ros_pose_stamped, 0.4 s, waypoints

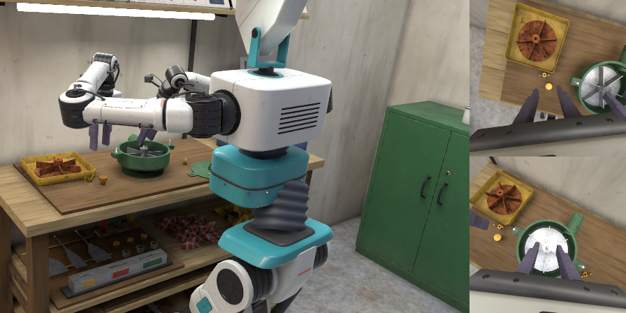R 535 39 137, 39 12 -91, 27 -96 -1, 44. L 518 231 152, 5 0 -100, 31 -95 1, 47. Base. Camera -802 1047 708, 63 -70 -34, -71 -70 12
right_pose: {position: {x: 0.5346, y: 0.0386, z: 0.1371}, orientation: {x: -0.969, y: -0.134, z: -0.207, w: 0.034}}
right_gripper: {position: 0.0445}
left_pose: {position: {x: 0.5183, y: 0.2306, z: 0.1517}, orientation: {x: 0.987, y: 0.157, z: 0.023, w: 0.002}}
left_gripper: {position: 0.0469}
base: {forward: 0.0000, left: 0.0000, turn_left: 0.000}

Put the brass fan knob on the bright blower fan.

right_pose: {position: {x: 0.4949, y: -0.0166, z: 0.1851}, orientation: {x: -0.973, y: -0.114, z: -0.198, w: 0.026}}
left_pose: {position: {x: 0.5047, y: 0.2232, z: 0.1497}, orientation: {x: 0.985, y: 0.170, z: -0.001, w: 0.000}}
base: {forward: -0.0002, left: 0.0000, turn_left: 0.000}
